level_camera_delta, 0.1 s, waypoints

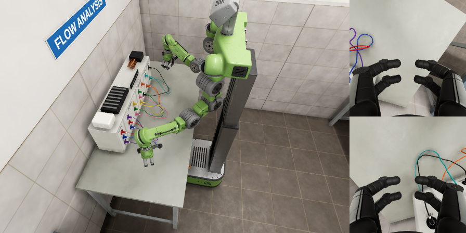R -53 1084 1430, 0 100 0, -52 -1 -85, 27, tips 18 -21 131, 18 21 130, -18 21 131, -18 -21 131. L -154 1091 552, 0 100 1, 23 1 -97, 26, tips 18 21 131, 18 -21 130, -18 -21 131, -18 21 131. Base. Camera 1284, 0 78 63, 100 0 0

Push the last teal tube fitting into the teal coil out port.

R556500560500523499501t500500499i500500500m500500500r500500500 L501501500500500500501t500500500i500500500m500500500r500500500 B500500500
